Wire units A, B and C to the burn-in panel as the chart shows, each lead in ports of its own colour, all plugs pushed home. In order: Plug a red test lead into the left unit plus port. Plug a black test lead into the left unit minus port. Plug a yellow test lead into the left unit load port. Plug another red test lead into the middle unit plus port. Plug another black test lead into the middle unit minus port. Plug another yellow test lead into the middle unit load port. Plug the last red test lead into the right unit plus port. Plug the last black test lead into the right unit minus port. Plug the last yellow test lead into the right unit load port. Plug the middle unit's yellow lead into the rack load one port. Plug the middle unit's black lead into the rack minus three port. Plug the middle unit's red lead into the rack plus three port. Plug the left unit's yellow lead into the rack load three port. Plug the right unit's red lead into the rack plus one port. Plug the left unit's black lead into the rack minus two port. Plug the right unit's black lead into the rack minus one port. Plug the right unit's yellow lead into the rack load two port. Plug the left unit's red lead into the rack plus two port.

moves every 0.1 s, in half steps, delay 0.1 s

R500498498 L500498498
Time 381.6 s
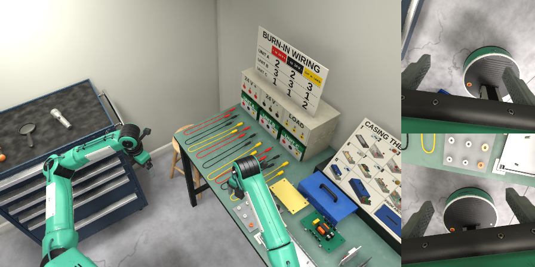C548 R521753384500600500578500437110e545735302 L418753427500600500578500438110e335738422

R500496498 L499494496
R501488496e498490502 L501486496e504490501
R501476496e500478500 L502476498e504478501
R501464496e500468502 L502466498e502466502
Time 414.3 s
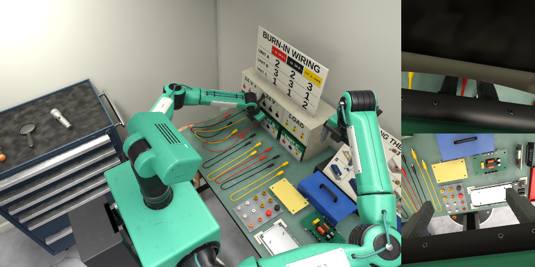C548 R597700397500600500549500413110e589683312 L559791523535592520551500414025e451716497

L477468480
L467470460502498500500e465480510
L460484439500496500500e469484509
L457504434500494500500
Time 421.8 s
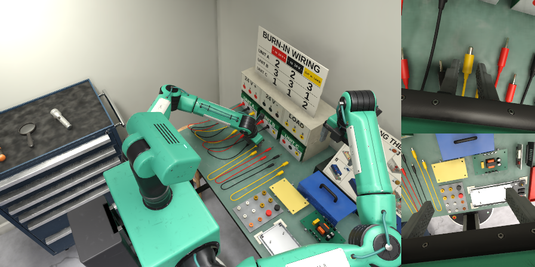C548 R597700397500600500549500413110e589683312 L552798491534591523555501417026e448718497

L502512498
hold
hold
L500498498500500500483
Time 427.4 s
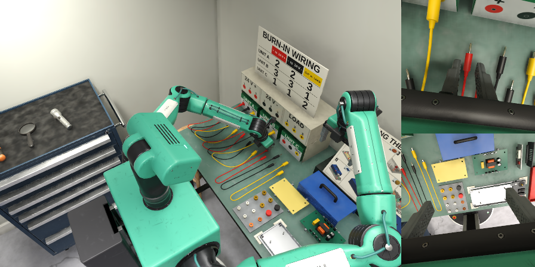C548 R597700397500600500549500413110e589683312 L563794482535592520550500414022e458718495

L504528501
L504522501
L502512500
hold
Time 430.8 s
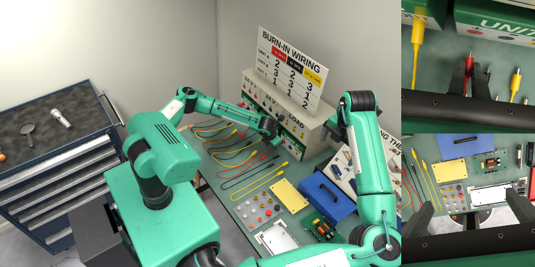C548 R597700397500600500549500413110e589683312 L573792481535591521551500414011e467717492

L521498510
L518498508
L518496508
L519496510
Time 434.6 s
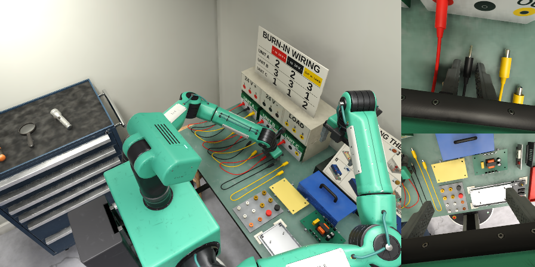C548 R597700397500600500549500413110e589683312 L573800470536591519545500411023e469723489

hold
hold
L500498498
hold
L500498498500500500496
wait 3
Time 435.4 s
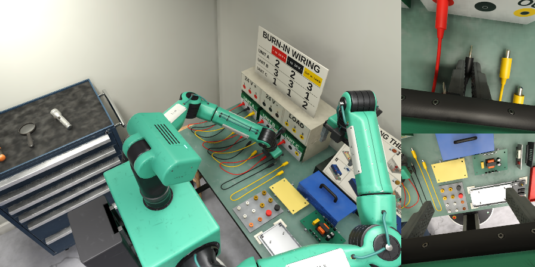C548 R597700397500600500549500413110e589683312 L573800470536591518545500411011e469723489

hold
L500468498e507480503
L504444499500498500500
L523448501500492500500
L537476502500488500500
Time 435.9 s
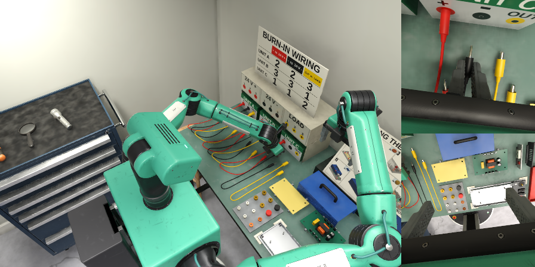C548 R597700397500600500549500413110e589683312 L575792471536591519547500412011e471719490

L531492501
hold
L500496500
hold
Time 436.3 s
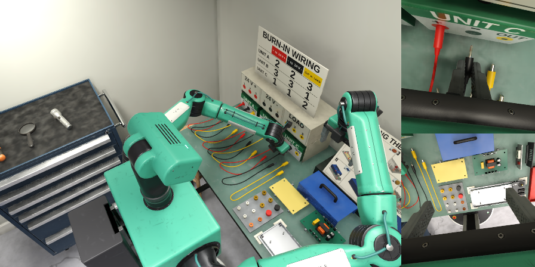C548 R597701397500600500549500413110e589683312 L579791471535591520551500414011e474719488

hold
hold
L509500504
L516502509
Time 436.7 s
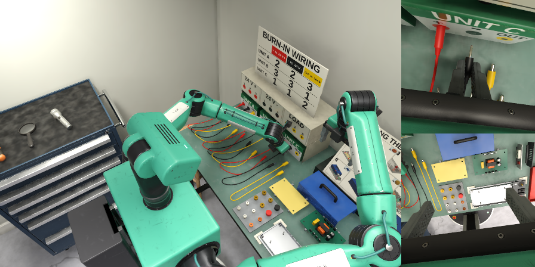C548 R597700397500600500549500413110e589683312 L580791472535591521550500414011e475719488

L519500510
L516498509
L517496511
L519496510
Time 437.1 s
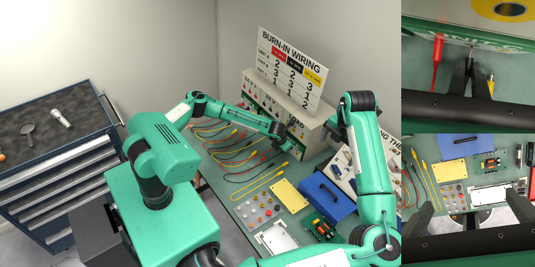C548 R597700397500600500549500413110e589683312 L584792474535591520550500414011e477719486

L523498511
L525498513
L519498510
hold
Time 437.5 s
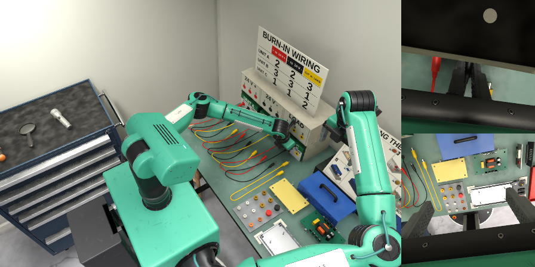C548 R597700397500600500549500413110e589683313 L587792476534592520550500414011e480720484

hold
hold
L505498503
L500498500503500497515
hold
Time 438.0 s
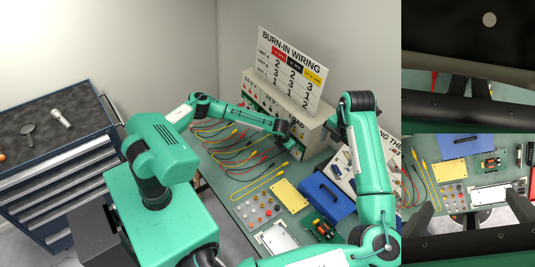C548 R597701397500600500549500413110e589683312 L587791476534592520551500414021e480720485

hold
hold
L493494495
L486482491e497488505
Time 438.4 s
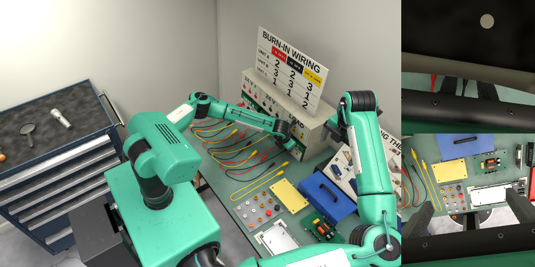C548 R597700397500600500549500413110e589683312 L587791476535591521550501414026e480720485

L480468482
L479470458
L482484434
L484504426
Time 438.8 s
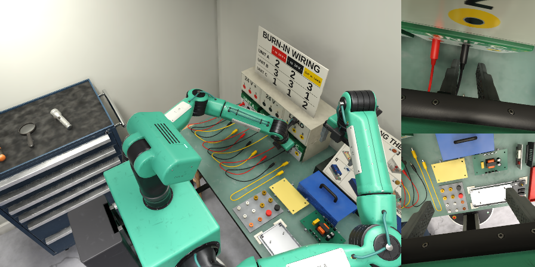C548 R597700397500600500549500413110e589683312 L583787468535591521551501414026e478717486

L484520434
L484532456
L485534479
L488522492e502506498
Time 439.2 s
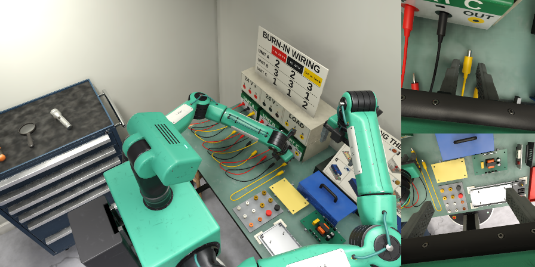C548 R597700397500600500549500413110e589683312 L580793458535591521551501414026e479721485

Le502498500
L498498500
hold
hold
hold
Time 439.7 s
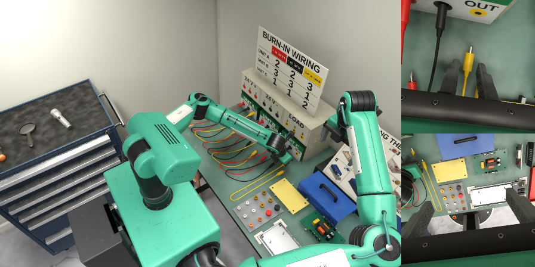C548 R597700397500600500549500413110e589683312 L579794458535591521550501414026e479721485

L502512500
L504524501
L506528501
L504524501
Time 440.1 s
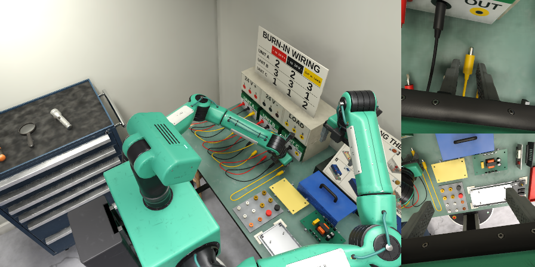C548 R597700397500600500549500413110e589683312 L581798459535591521550501414026e480723484

L502514500
hold
hold
L498500498500500500483
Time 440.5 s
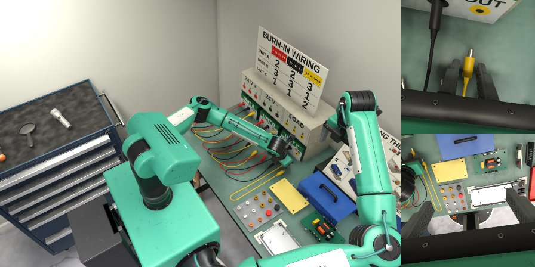C548 R597700397500600500549500413110e589683312 L581800459535591521550501414025e480724483

hold
hold
hold
L498500500500498500494
hold
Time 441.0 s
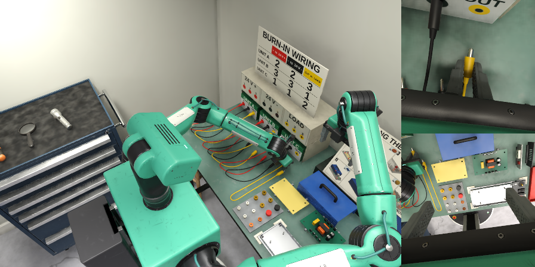C548 R597700397500600500549500413110e589683312 L581800459535591521551500414013e480724483

L498500500500500500500
hold
hold
L498472500
L503448503
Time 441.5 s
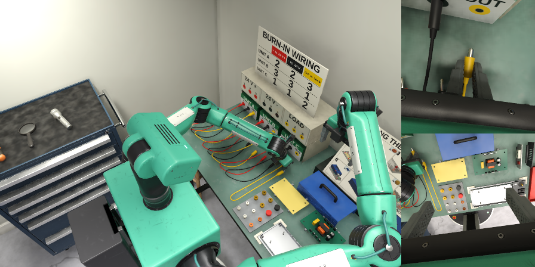C548 R597701397500600500549500413110e589683312 L581799459535591521551501414013e480724483

L519450510
L528476516e521484491
L523490513
hold
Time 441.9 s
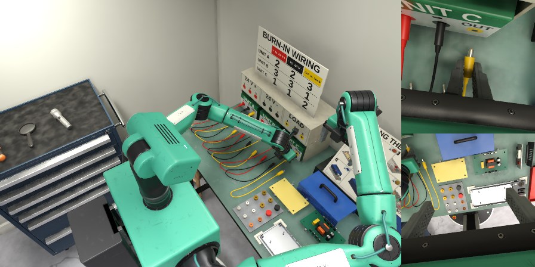C548 R597700397500600500549500413110e589683312 L585792462535591521551501414013e482720483

L500498498
hold
hold
hold
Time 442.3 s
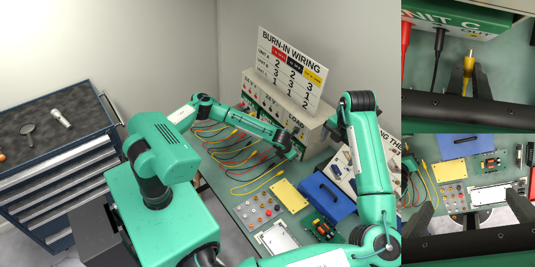C548 R597700397500600500549500413110e589683312 L586792462535591521551500414013e482720483

L509498504
L516498509
L519498510
L516498509
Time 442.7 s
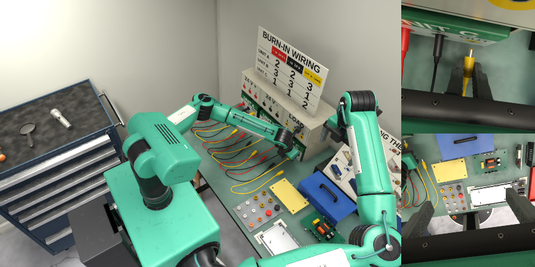C548 R597700397500600500549500413110e589683312 L589792463535592521551500414013e484720482

L514498507
L514496507
L516496509
L521496512
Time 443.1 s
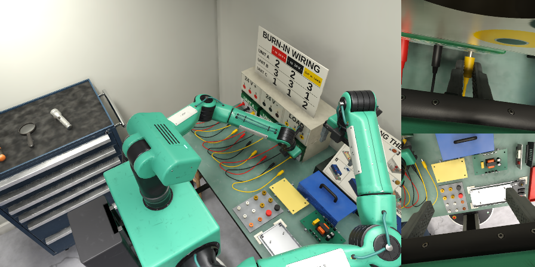C548 R597700397500600500549500413110e589683312 L591792465534592521551500414013e486720480

L516496509
hold
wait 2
L502496502
L500496500502500498514
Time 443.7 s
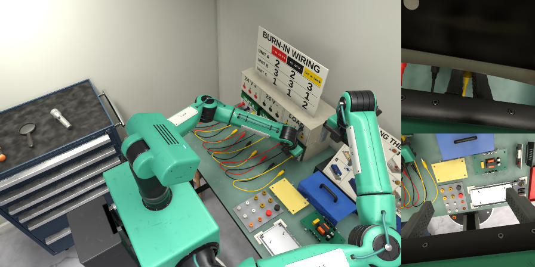C548 R597700397500600500549500413110e589683312 L592792465534592520551501414013e487720479

L500496500502500498508
L495494497
L481476490
L468456482
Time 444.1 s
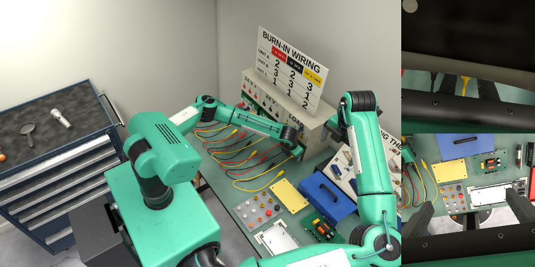C548 R598701397500600500549500413110e589683312 L592791465534592521551501414027e486720481

L452436478500500500504e475470526
L442428480e464462532
L432428490495500507500e458462534
L425434502492500512500e454464532
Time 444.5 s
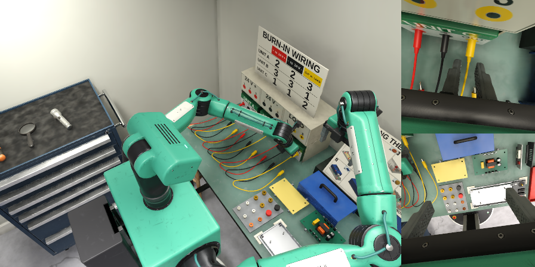C548 R597700397500600500549500413110e589683312 L582778461535591521551500414021e478712488

L417442516489500517500
L411448525488500521500
L408448530488500521500
L408448530488500521500
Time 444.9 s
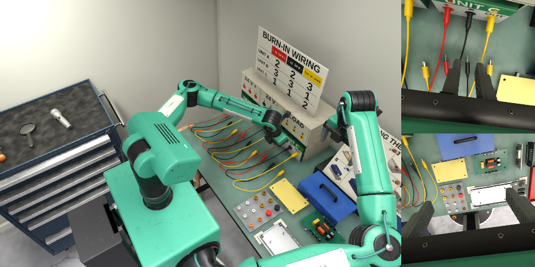C548 R597700397500600500549500413110e589683312 L565766465523596514551500414021e465706495

L408448530488500521500
L412448529490500521500
L425456524491500516500e454474514
L445468518492500512500
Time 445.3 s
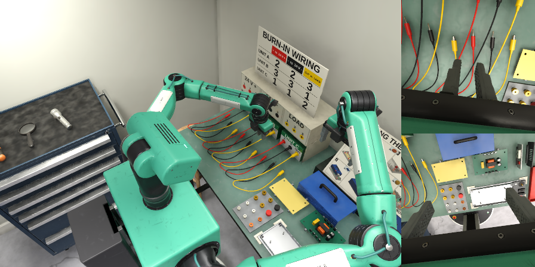C548 R597700397500600500549500413110e589683312 L546756471510599507551500414021e452700499

L469482509495500507500
hold
hold
L499498496500500502500
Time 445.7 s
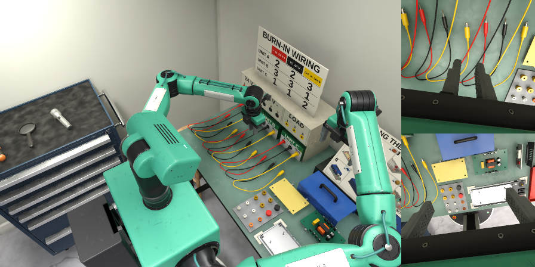C548 R597700397500600500549500413110e589683312 L541753473507600504551500414021e449699500

hold
hold
L511518514505496495478
L520542528508490488500
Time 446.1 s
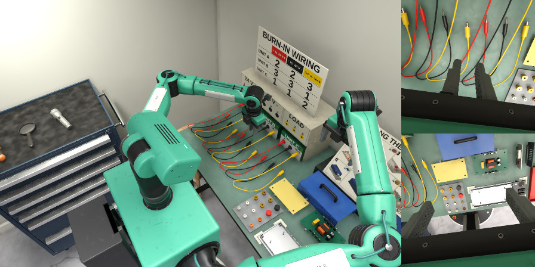C548 R597700397500600500549500413110e589683312 L541753474506600504551501414021e450700500

L520570524513486483500
L511588514516482478500
L503600505518482478500e489540498
L498602500518482478500
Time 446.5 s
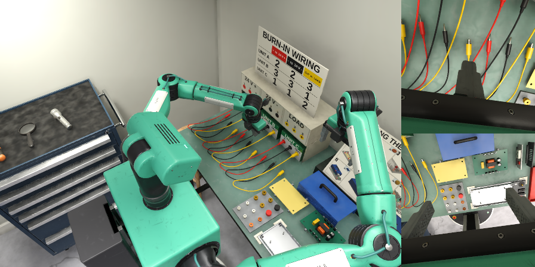C548 R597701397500600500549500413110e589683312 L545769479517597515560501420000e447707499

L497600497516482478500
L497594495514484481500
L499576496510492488500
L499556496
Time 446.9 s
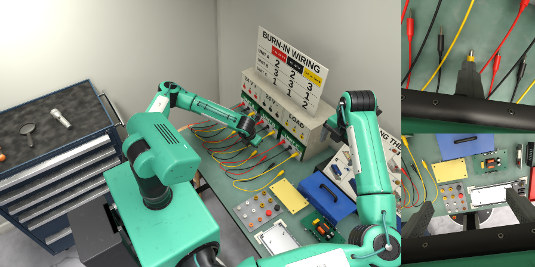C548 R597700397500600500549500413110e589683312 L545790479528592528569501428000e447717498

L503530493
L506510489500500498522
hold
hold
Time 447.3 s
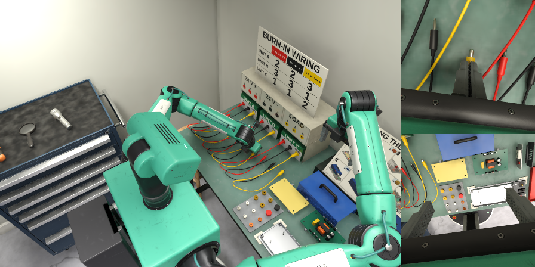C548 R597700397500600500549500413110e589683312 L546796478529591529569500428021e448719497

hold
L500498498
L500508498e510498498
L500518498
L500520498
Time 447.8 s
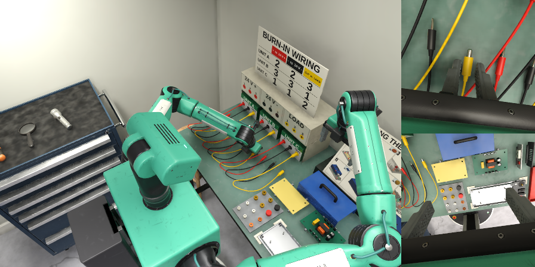C548 R597700397500600500549500413110e589683312 L546797477529591528569500428022e449719497

L498518498
hold
L498502498
L498502498500500502486
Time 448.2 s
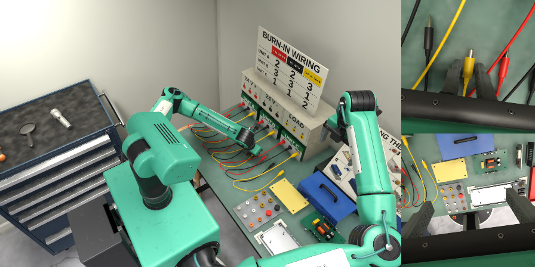C548 R597700397500600500549500413110e589683312 L546800478530591529569500428022e449720496

hold
hold
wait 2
L498502498500500500494
hold
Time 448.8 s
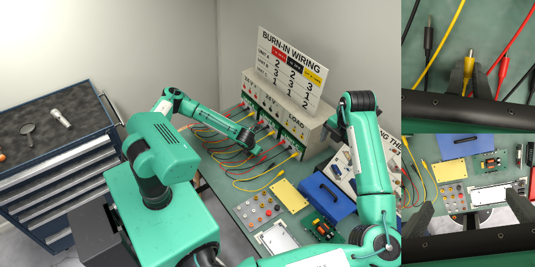C548 R597700397500600500549500413110e589683312 L546800477529591529569500428013e449720496

hold
L495474497500504500500
L494444493500508500500
L498414492500512500500
L502400491500514500500e494458510
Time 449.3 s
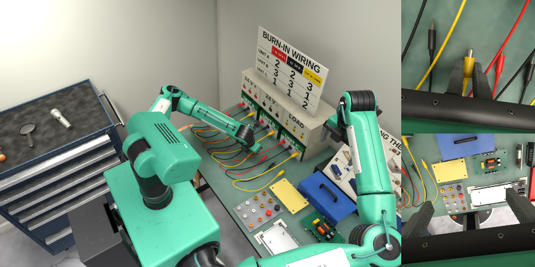C548 R597700397500600500549500413110e589683312 L545790477531591527566500424013e447716498

L517402494500514500500e508456507
L535410499500514500500e519460504
L556420504500514500500
L572428509500514500500
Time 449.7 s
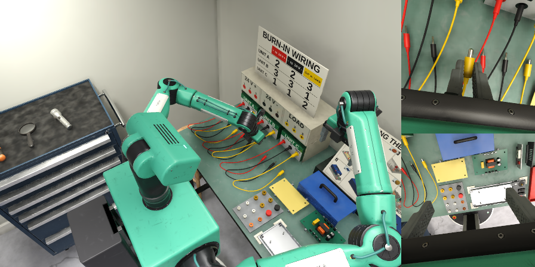C548 R597701397500600500549500413110e589683313 L552771477533591523557500418013e449708499

L583436515500514500500
L585446516502512500500
L572466521
L556484523e548496484
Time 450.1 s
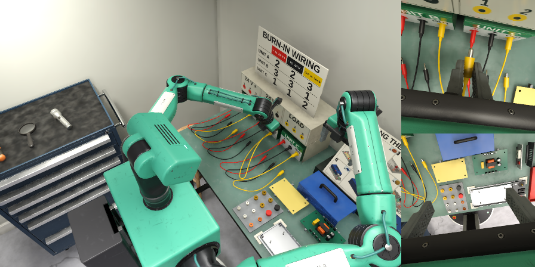C548 R597700397500600500549500413110e589683313 L569761481534592521551501414013e461705496

L530496514e527498490
L509498504e511500496
Le502500500
hold
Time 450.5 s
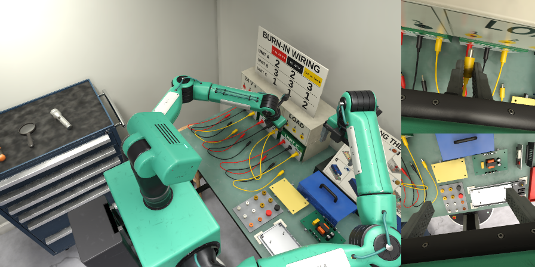C548 R597700397500600500549500413110e589683312 L573761483535591521551501414013e464704495

hold
L509496504
L518496508
L520496508
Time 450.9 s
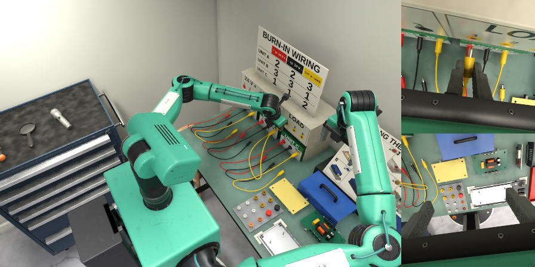C548 R597700397500600500549500413110e589683312 L575760484535591521551501414013e466704495

L516498507
L514498507
L514496507
L516496509
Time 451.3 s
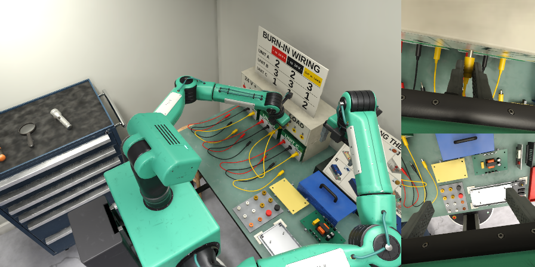C548 R597700397500600500549500413110e589683312 L578760486534591521551501414013e469704493

L521496512
L516496509
hold
hold
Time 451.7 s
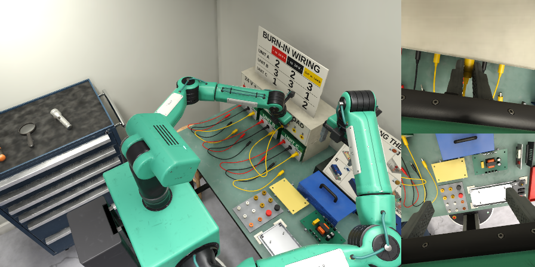C548 R597700397500600500549500413110e588683313 L580760487534592521551501414013e470704492

L502496502
L500496500502500498515
L500496500502500498508
hold
hold
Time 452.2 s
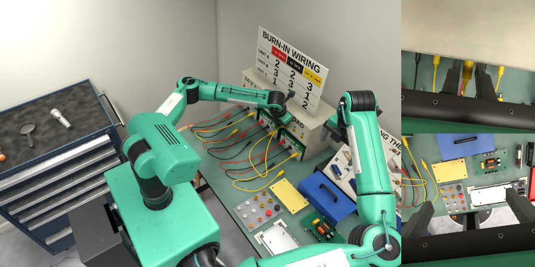C548 R598701397500600500549500413110e589683313 L580760487535591521551501414021e470704493

L493492495
L486474491
L471456488498500500500
L441460492493500508503
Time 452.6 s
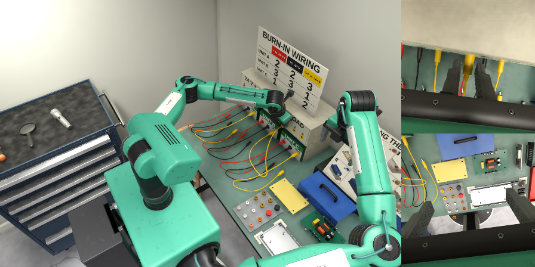C548 R597700397500600500549500413110e589683312 L577756486535591521551500414021e467702494

L410478501491500516500e449482519
L391492509489500523494e437482522
L386498510487500523500
L384502511485500526500
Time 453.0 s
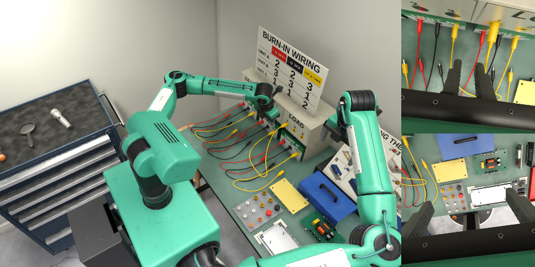C548 R597701397500600500549500413110e589683312 L557753487522597514551500414018e454699499

L390498511485500524500
L406500508488500521500
L429500505491500516500
L461500500494500510500
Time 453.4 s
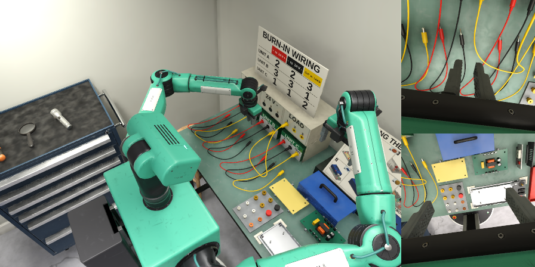C548 R597700397500600500549500413110e589683313 L537753489509599505551500414018e441699501

L485500499
hold
hold
L514518509505494495481
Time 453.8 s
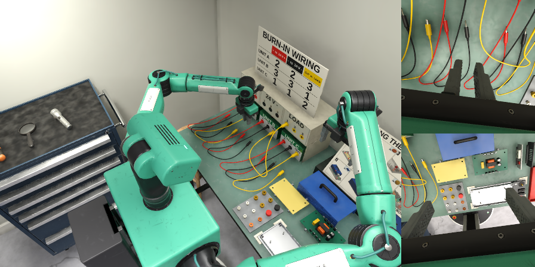C548 R597701397500600500549500413110e589683313 L536754490507600504551500414018e440699501

L527540521510488490500e514512497
L525570521513482485500e510520498
L515590513516478480500
L505604503518476478500
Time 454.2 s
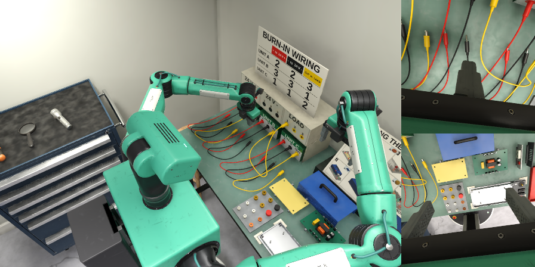C548 R597701397500600500549500413110e589683313 L540768494516598514561502421000e441704501

L502600500518476478500
L497602497518478478500
L497596497516480480500
L499578496510488488500e510534492
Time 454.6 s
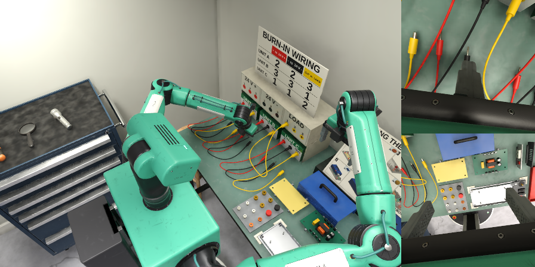C548 R597700397500600500549500413110e589683313 L541789494526592529573501432000e439713500

L499558496
L499530496
L498510498500500500519
hold
